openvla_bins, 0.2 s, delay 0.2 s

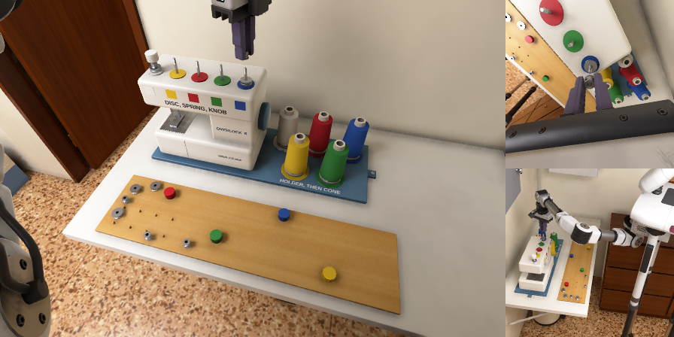R -16 -232 561, 1 65 76, 61 -60 51, 15. Base. Camera 588, -1 -65 -76

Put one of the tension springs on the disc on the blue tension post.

128 128 128 128 128 128 29 128 128 128
